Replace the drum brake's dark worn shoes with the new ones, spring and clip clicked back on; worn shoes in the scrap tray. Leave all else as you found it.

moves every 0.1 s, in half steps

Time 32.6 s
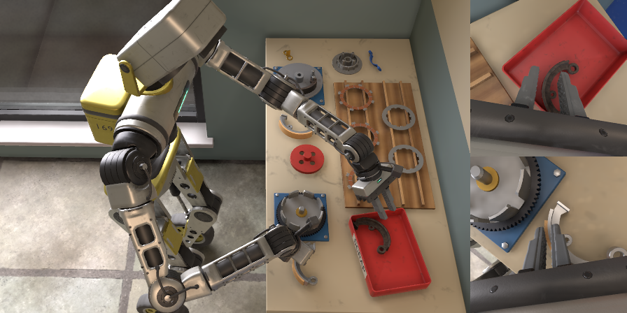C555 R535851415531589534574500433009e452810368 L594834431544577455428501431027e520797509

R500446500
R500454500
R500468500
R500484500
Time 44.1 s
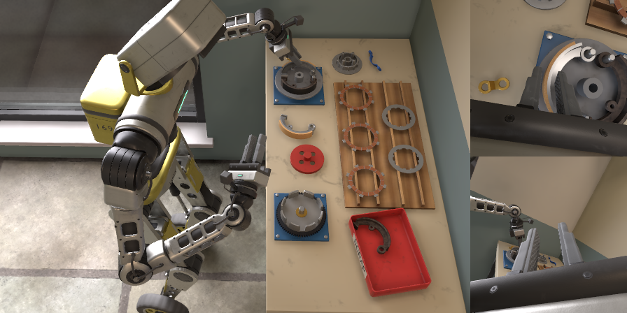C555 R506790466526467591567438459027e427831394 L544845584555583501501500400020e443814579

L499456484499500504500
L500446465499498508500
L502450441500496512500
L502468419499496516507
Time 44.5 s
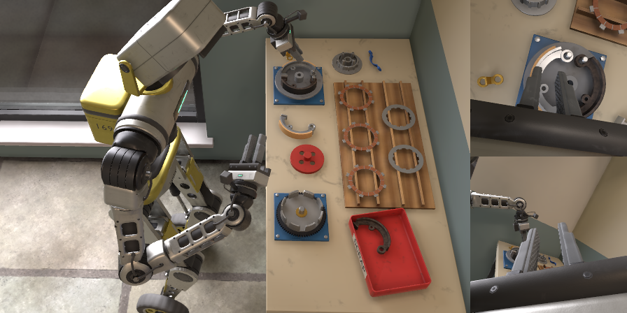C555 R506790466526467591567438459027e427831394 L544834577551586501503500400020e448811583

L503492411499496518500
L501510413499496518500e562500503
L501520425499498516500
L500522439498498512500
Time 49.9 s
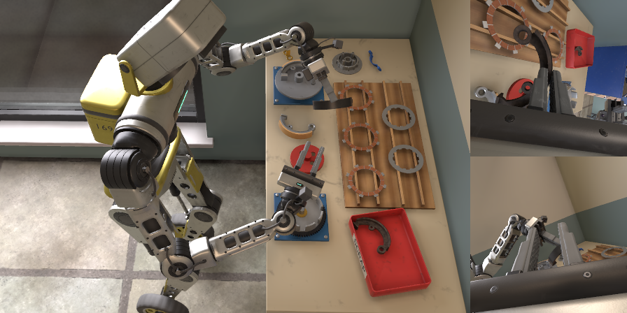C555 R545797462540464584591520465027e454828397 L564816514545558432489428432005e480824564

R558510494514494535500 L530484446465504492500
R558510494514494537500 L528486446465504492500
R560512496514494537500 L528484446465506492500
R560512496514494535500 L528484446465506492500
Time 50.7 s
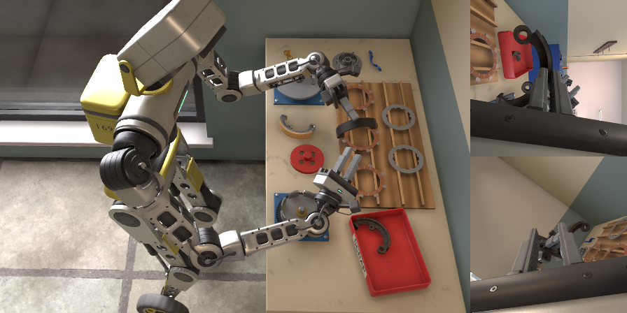C555 R571802460550470581569570484027e473819400 L577810491544509410476405478005e485830541

R557512498514494535500 L527484450465504492500
R547512512513494531500 L524486457469504493500
R536512529510496522500 L518490467475504494500
R518508534504498513500 L512492476483502495500
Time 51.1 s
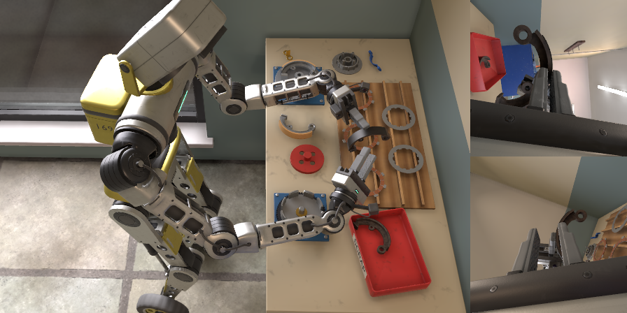C555 R581804463552473581553585494027e482813405 L582807482540486410470405501005e489829530

R505504529501500504500 L509494483488502498500
R499502516 L503496492494500499500
hold
R500500500 L500500500500500500500
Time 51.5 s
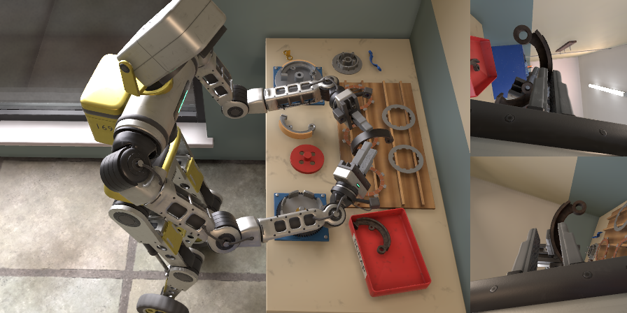C555 R582805467553473581551586495027e483813407 L583806480540480410469405507005e490829527

hold
hold
R499502508
R499504518
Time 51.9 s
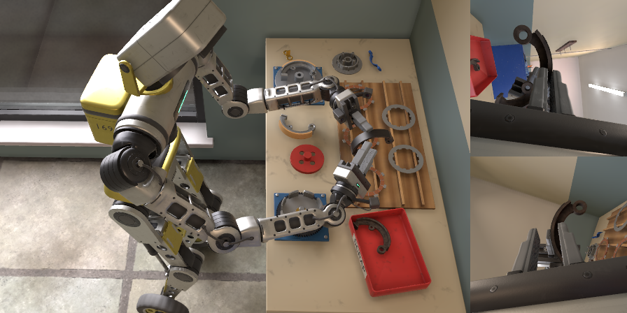C555 R582805467553473581551586495027e483813408 L583806479540481410469405507005e490829527

R497504526
R497504530
R497504526
R499502518
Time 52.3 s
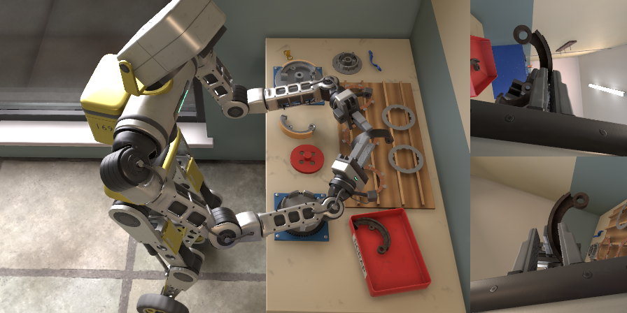C555 R581806473553473581551586495027e483813411 L583806479540481410469405507005e490829527

hold
R500500502
R500500500500498500473
hold
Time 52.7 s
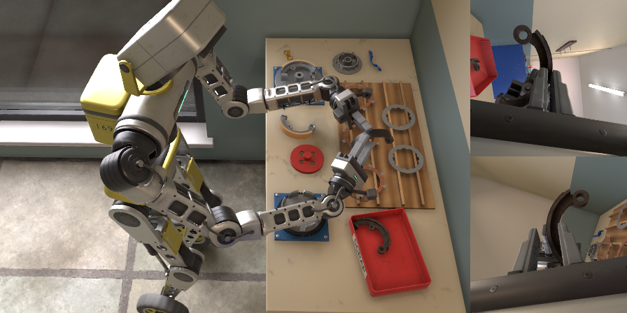C555 R581806474552473581551586495021e483813412 L583806479540481410469405507005e490829527

R500500500500500500500
R500500500
hold
hold
L500500500500500498522
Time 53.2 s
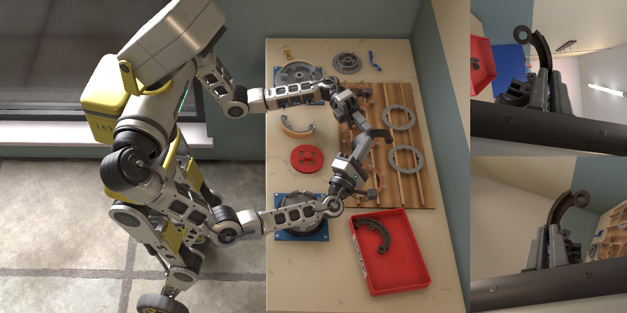C555 R581806474552473581552586495005e483813412 L583806479539481410470405507005e490829527

hold
hold
hold
R499498492 L500500510
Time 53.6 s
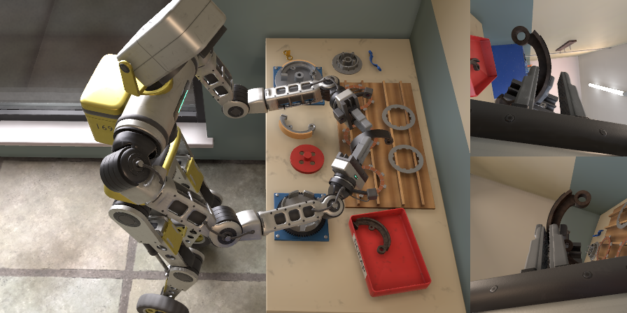C555 R581806474552474581551586495005e483813411 L583806480539480410469405507027e490829527

R502498476 L497502526
R505502458492502501500 L492508545504500501500
R510512443477504502500 L485518564512500502500
R511522437469506503500 L475526561524500502500e481504549
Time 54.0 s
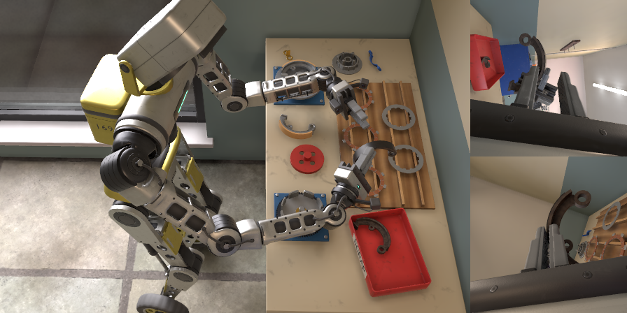C555 R583808464555483582550585484005e483812405 L581809491540486409470405501027e489829533

R512526441465508504500 L469530539532500504500
R511526447463508504500 L466532518538502505500
R511526447463508504500 L465534512540502505500
R511528447463506504500 L465534512538500505500
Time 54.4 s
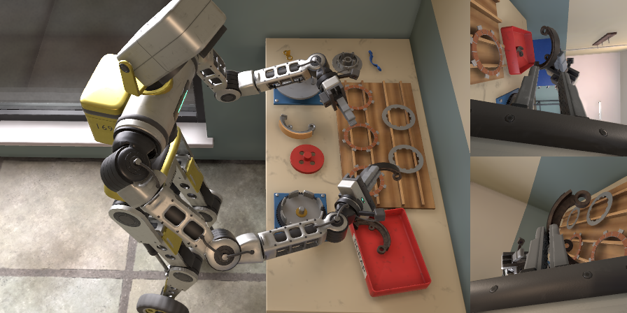C555 R585813454559504581546580462005e483806392 L574815495539510409472407478027e484830544

R511526447465506504500 L465534514538500505500
R512526445464508506500 L465532514538502505500
R512526445462508506500 L465532516538502505500e488494534
R512526443463508504500 L465534516540502505500
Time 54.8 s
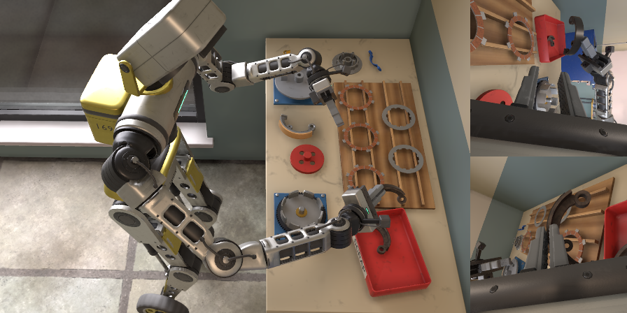C555 R588820441563531572540566437005e484797384 L566823498538540416475417450027e479829552

R512526443463508504500 L467532516540502505500
R512526443463508504500 L466532518537502507500
R512526443463506504500 L464532518537500507500
R510526441463508504500 L464532518538500505500
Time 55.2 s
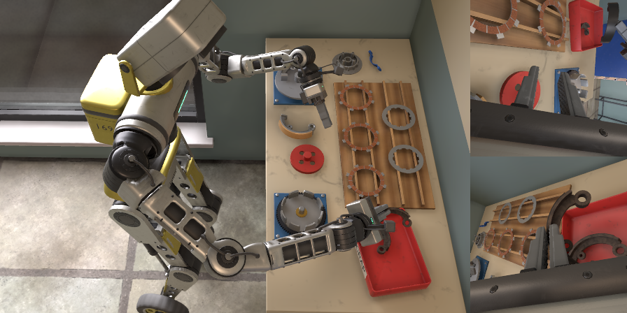C555 R590825430565548559536549421005e485789379 L559829502535561429478432430027e477826560

R510524441462508506500 L464530518538502505500
R510522443462508506500 L466530520540502505500
R510524443465508504500 L466530520540502505500e503490517
R510526441465508504500 L464530520538502505500
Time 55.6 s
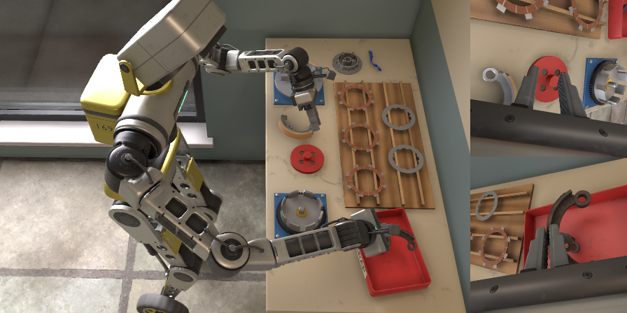C555 R592831416566566537528524407005e488781377 L551836507532582452479457412027e477824565

R510526441463506504500 L464528520538502505500
R509538447465506504500 L464528522538500505500
R508558455471506503500 L466526520538500505500
R506570467479504502500 L468524519535502506500e521478520
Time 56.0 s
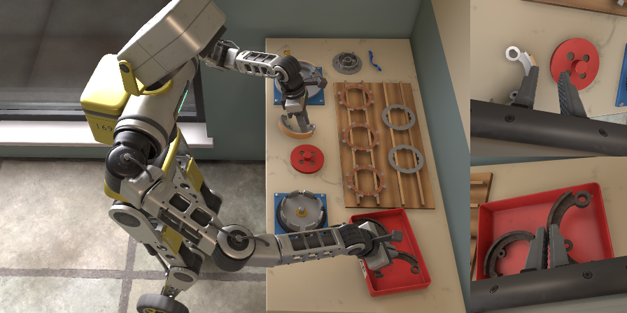C555 R594841405565574518524502403005e490779381 L543842511529593477479483404027e478821568

R503566484 L473520516532502506500e526472527
R500550498 L479516515524500504500e523474522
R498534502 L484512511518500503500e518482513
R500518500 L488506508512500502500e511490508
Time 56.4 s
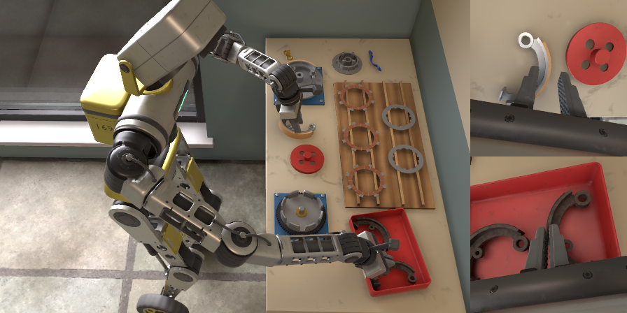C555 R595851404565574516524500403005e492785386 L539845514527596492479498402027e483816572

hold
R500502500500500500522
hold
hold
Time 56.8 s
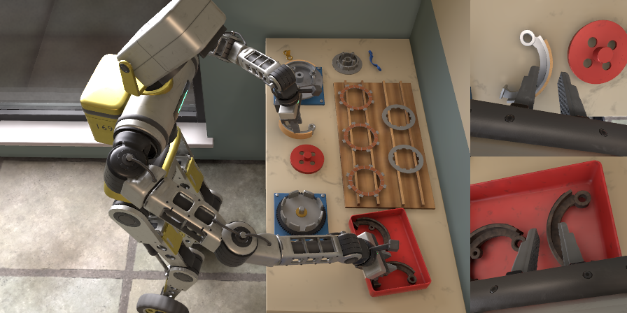C555 R595851404565574516523500403027e492786386 L539845514526596494479500402027e484816573

hold
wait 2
R500490502 L500510498e504496503
R500476500 L501522496502500502500e505494505
R500456498 L500530498503500505500e507490505
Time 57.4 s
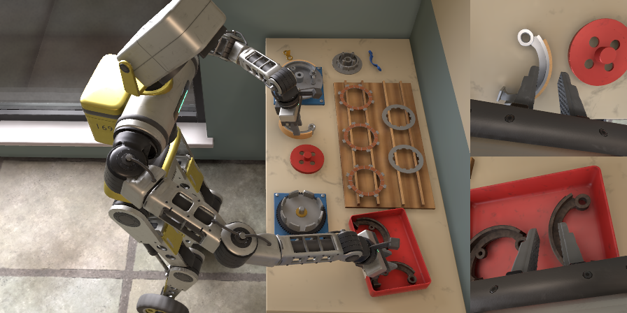C555 R595849404565574516523500403027e491784385 L539848514526596495479500402027e484815573

R500442498 L500530498501500504500e504494503
R500440502 L500524500
R500446500 L498518500
R500462500 L500510500
